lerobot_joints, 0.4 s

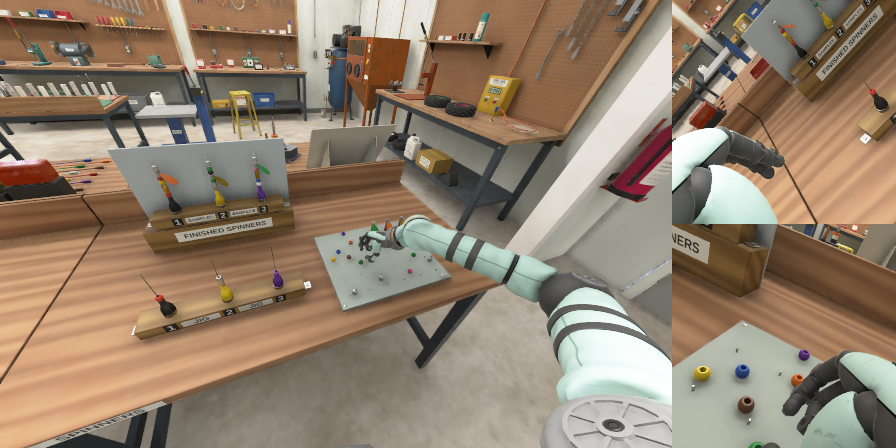R joints 40 67 -39 92 87 -46 45, 566 -300 35, 0 42 -91, 100 1 0, 14, tips 14 20 91, 14 58 92, 5 37 62. L joints -35 84 80 132 130 -105 64, 307 400 318, 0 0 -100, -100 0 0, 81, tips 13 10 103, 18 -89 104, 3 -90 105. Torso joints 228. Base. Head -20 32. Camera 152 -31 550, 72 -29 -63, -34 -94 5
{"right_j1.pos": 39.8, "right_j2.pos": 67.0, "right_j3.pos": -39.4, "right_j4.pos": 91.5, "right_j5.pos": 86.8, "right_j6.pos": -45.6, "right_j7.pos": 45.5, "right_grip.pos": 18, "right_thumb_x.pos": 13.9, "right_thumb_y.pos": 20.4, "right_thumb_z.pos": 90.8, "right_index_x.pos": 14.3, "right_index_y.pos": 58.3, "right_index_z.pos": 91.7, "right_middle_x.pos": 4.8, "right_middle_y.pos": 36.5, "right_middle_z.pos": 62.2, "left_j1.pos": -35.3, "left_j2.pos": 83.8, "left_j3.pos": 80.2, "left_j4.pos": 132.4, "left_j5.pos": 130.4, "left_j6.pos": -104.6, "left_j7.pos": 64.2, "left_grip.pos": 100, "left_thumb_x.pos": 12.7, "left_thumb_y.pos": 10.3, "left_thumb_z.pos": 103.3, "left_index_x.pos": 17.8, "left_index_y.pos": -89.0, "left_index_z.pos": 104.3, "left_middle_x.pos": 3.5, "left_middle_y.pos": -89.5, "left_middle_z.pos": 105.3, "t1.pos": 227.6, "forward.pos": 0.0, "left.pos": 0.0, "turn_left.pos": 0.0, "pan.pos": -20.2, "tilt.pos": 31.6}

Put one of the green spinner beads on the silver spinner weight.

{"right_j1.pos": 38.7, "right_j2.pos": 67.0, "right_j3.pos": -39.0, "right_j4.pos": 89.3, "right_j5.pos": 88.9, "right_j6.pos": -44.4, "right_j7.pos": 41.3, "right_grip.pos": 18, "right_thumb_x.pos": 13.9, "right_thumb_y.pos": 20.3, "right_thumb_z.pos": 90.7, "right_index_x.pos": 14.3, "right_index_y.pos": 58.3, "right_index_z.pos": 91.6, "right_middle_x.pos": 4.8, "right_middle_y.pos": 36.6, "right_middle_z.pos": 62.3, "left_j1.pos": -35.3, "left_j2.pos": 83.8, "left_j3.pos": 80.2, "left_j4.pos": 132.4, "left_j5.pos": 130.4, "left_j6.pos": -104.6, "left_j7.pos": 64.2, "left_grip.pos": 100, "left_thumb_x.pos": 12.7, "left_thumb_y.pos": 10.3, "left_thumb_z.pos": 103.3, "left_index_x.pos": 17.8, "left_index_y.pos": -89.0, "left_index_z.pos": 104.3, "left_middle_x.pos": 3.5, "left_middle_y.pos": -89.5, "left_middle_z.pos": 105.3, "t1.pos": 227.6, "forward.pos": -0.1, "left.pos": 0.0, "turn_left.pos": 0.0, "pan.pos": -20.2, "tilt.pos": 31.6}
